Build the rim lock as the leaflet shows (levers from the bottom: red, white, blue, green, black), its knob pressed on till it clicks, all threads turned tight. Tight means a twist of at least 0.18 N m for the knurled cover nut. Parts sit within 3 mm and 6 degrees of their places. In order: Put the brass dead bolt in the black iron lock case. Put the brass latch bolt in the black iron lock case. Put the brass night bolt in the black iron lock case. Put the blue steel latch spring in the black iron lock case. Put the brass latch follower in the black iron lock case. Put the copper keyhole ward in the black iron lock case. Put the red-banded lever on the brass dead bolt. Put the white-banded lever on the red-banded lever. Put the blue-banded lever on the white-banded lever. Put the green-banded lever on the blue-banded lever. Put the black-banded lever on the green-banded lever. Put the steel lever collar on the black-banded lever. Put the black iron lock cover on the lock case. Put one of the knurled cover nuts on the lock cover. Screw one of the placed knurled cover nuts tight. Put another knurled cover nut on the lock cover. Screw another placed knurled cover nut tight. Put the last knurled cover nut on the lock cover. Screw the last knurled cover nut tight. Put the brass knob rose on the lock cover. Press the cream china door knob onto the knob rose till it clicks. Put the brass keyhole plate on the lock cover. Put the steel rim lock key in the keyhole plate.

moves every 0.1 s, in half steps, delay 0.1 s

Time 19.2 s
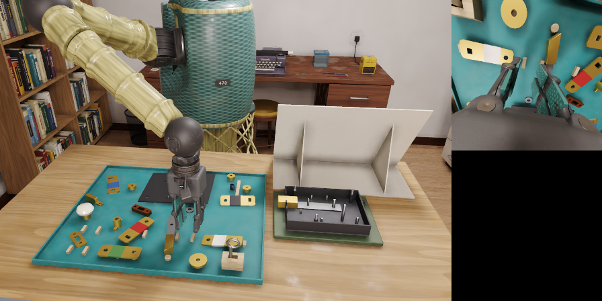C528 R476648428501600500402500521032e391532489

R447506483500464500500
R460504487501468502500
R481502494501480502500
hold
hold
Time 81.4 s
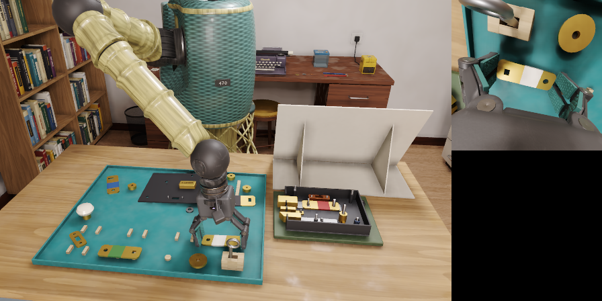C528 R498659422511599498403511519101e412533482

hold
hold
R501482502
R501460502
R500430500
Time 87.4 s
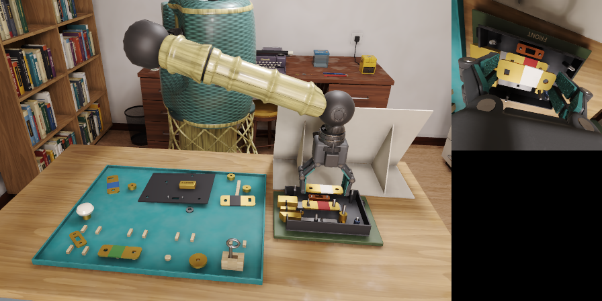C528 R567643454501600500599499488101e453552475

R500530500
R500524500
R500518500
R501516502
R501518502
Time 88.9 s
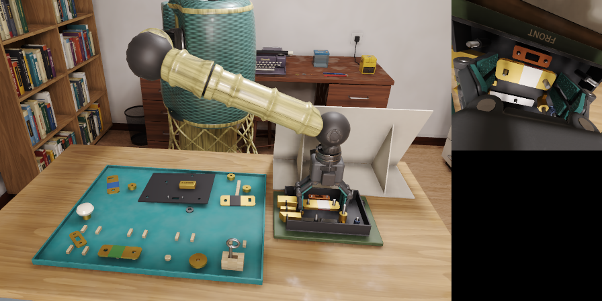C528 R567656454502600501599499488104e454558474

hold
hold
hold
R500478500
R500456500
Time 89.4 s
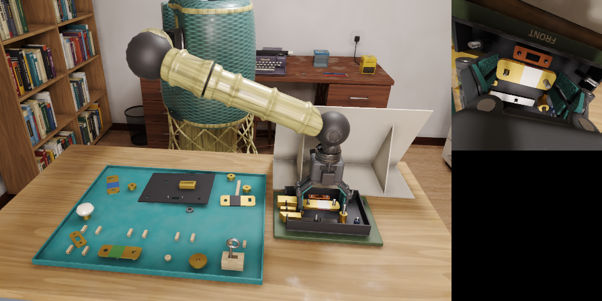C528 R567655454501600501599499488104e454558474

R498442501
R490442503500502500508
R458456507500508500500
R422476513501516502500
R402492516500520500500
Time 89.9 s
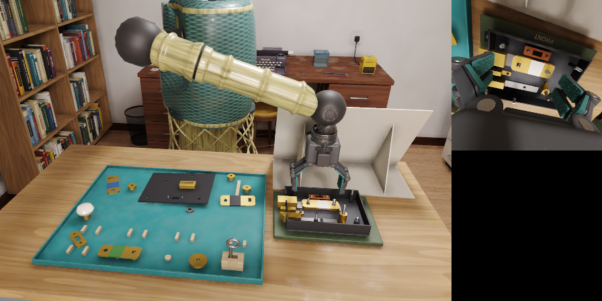C528 R560642455501600500599499484112e448550475

R396504518500522500500
R393512521501522502500
R394510519501522502500
R394510522501522502500
R395508524501522502500
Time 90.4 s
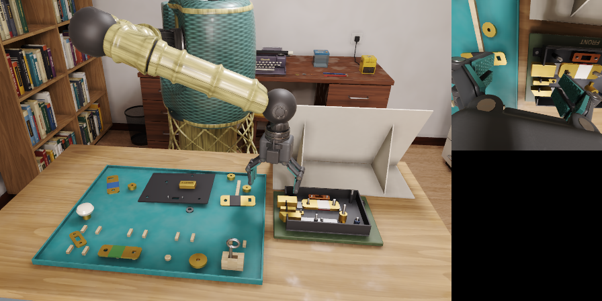C528 R531643460502600500593498464112e421544477

R395510527501522502500
R396510525501522502500
R395510527501522502500
R396510528501520502500
R398510527501520502500
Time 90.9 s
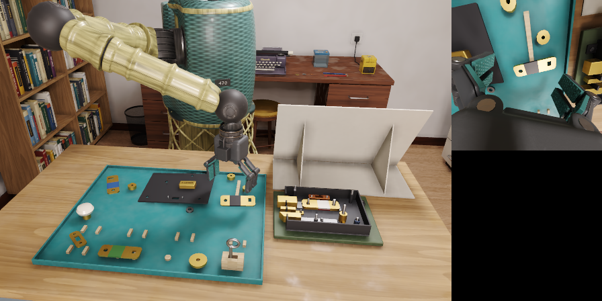C528 R502646467502600499584498445112e394542484

R396510525501522502500
R396508525501522502500e402514549
R396510528501522502500e401520555
R395510527501522502500e403520561
R396510525501522502500e407522565
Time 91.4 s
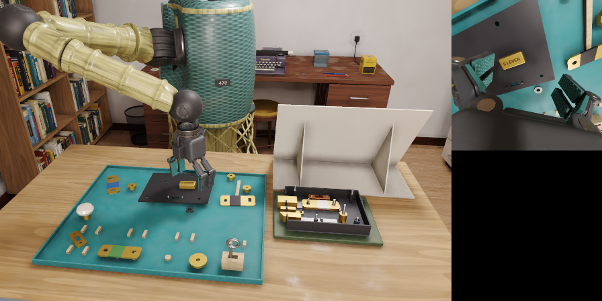C528 R473649474502600499570498429112e366545497

R395510527502522503500e409526571
R395510527502522503500e405536579
R398510527500520503500
R398510527500522503500
R395510527501522502500
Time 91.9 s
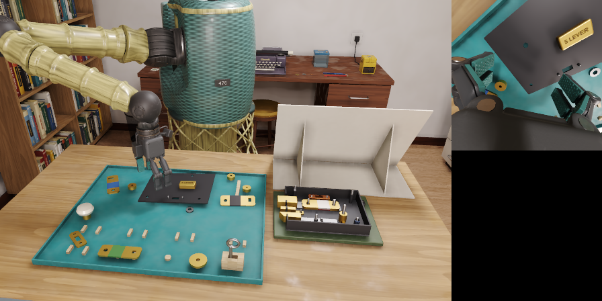C528 R444651482501600499554499416112e339554519

R396510525501522502500
R401510525500522503500
R408510524501522504500
R430508517502522503500
R454508509501520502500
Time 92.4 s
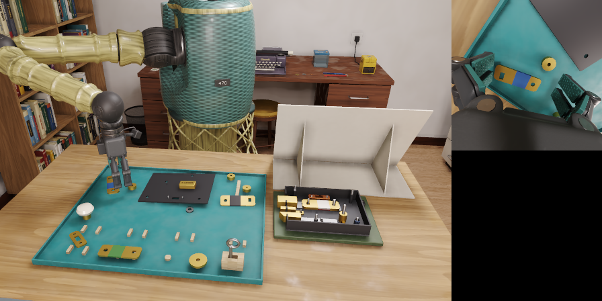C528 R417654488501600500535499406112e317572549

R478506504500512503500
hold
hold
hold
R498508497
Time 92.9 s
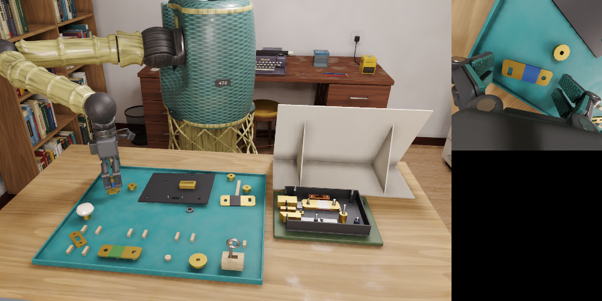C528 R413655489500600500528500404112e314578556

R494518495
R496526495
R499526498
R501514502
R501504502
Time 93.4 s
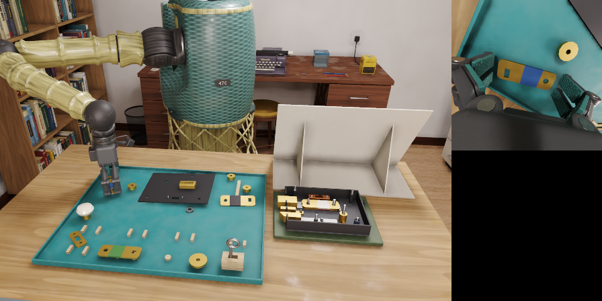C528 R412661488500600500528500404112e315578555

hold
R502498499501500502473
hold
R501500502
hold
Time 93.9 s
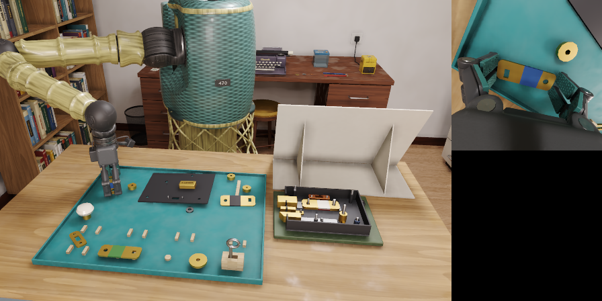C528 R412660488500600500528500404101e315577554

hold
hold
R504484499500498500500
R513466498500496500500
R546464491500490500500
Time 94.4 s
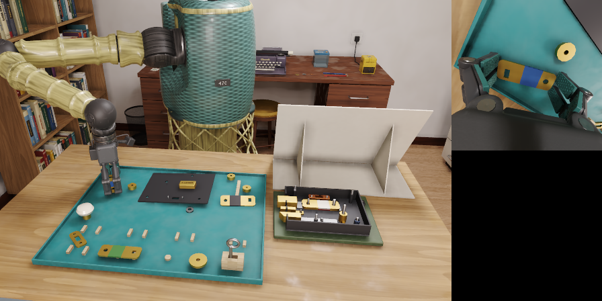C528 R412658488500600500529500404101e315578555

R580472480500482500500
R601480474501478502500e565420386
R606486475500478500500
R605488476499478498500
R604486475500478497500
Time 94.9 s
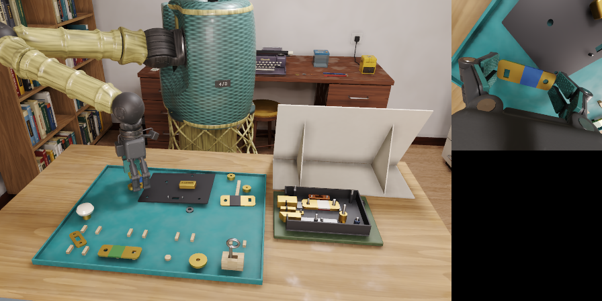C528 R436652483499600500546501411101e329560531

R605490473500480497500
R607490472499480498500e592464413
R608488477499478498500
R606488475499478498500
R608490474500478497500
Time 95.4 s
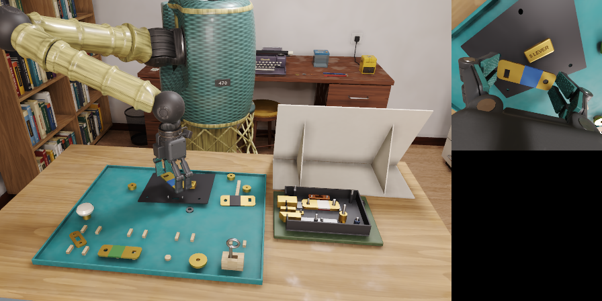C528 R465649476499600500563501422101e355547505

R605490473500478497500
R605488473499480498500
R605490473499480498500e597496449
R605490473499478498500e592500456
R605490473499478498500e593500460
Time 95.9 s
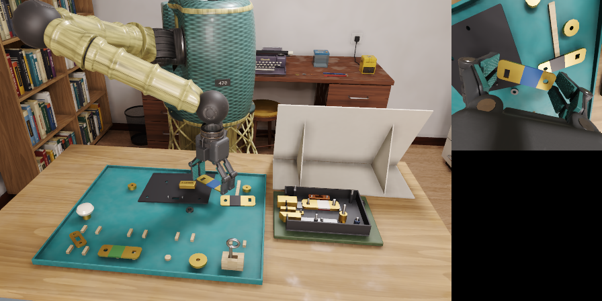C528 R494647469499600500577501436101e383541489

R605488473499478498500
R605490476499480498500
R606490475499480498500
R605490473499478498500
R605490476499478498500
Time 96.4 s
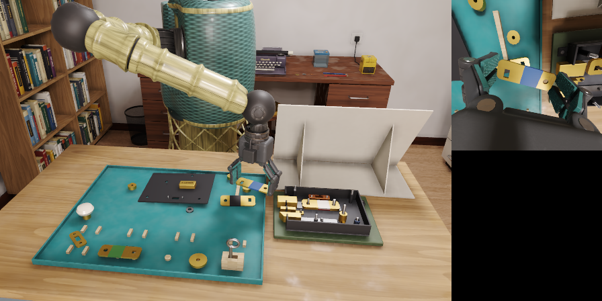C528 R523644462499600500589501454101e411542479

R606492478499478498500
R607492479499480498500
R607494479499480498500
R604494482499478498500
R592496483499478498500
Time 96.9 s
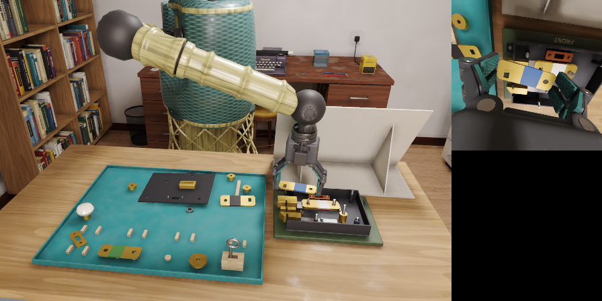C528 R553643456499600501596501473101e438546475

R570494487499478498500
R547498492499480498500
R524498495
hold
hold
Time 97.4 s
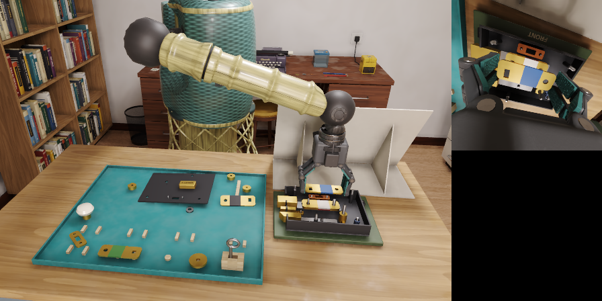C528 R567642454500600500599500488101e454550475

hold
R500516500500498500500
R500532500
R498536501
R498530501
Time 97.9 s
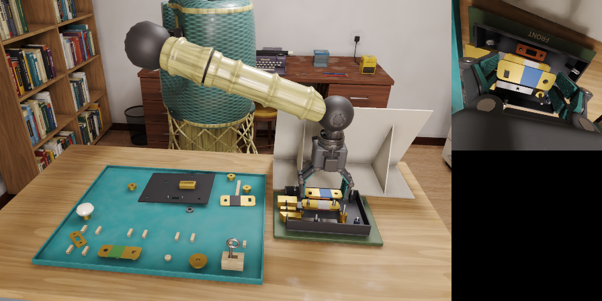C528 R567647454500600500599500489101e454552475

R500522503
R501518502
R500520500
R500520500
R500512500
